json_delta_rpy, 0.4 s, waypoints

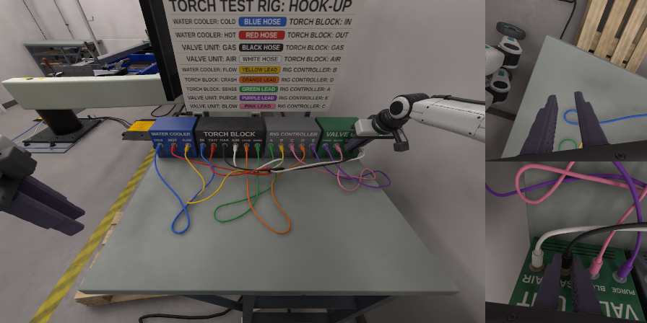R 721 -418 79, 51 0 -86, 0 100 0, 14. L 335 330 179, 11 -17 -98, 84 54 0, 27. Base. Head 1 41. Camera 153 2 488, 76 1 -65, 1 -100 0

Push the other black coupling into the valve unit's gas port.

{"right": {"position": {"x": 16.2, "y": -1.9, "z": -0.9}, "rotation": {"roll": -0.1, "pitch": -0.9, "yaw": 0.1}, "grip": 0.00}, "left": {"position": {"x": 1.4, "y": -0.5, "z": -0.4}, "rotation": {"roll": 0.0, "pitch": 0.1, "yaw": 0.0}}, "base": {"forward": 0.2, "left": 0.0, "turn_left": 0.0}}
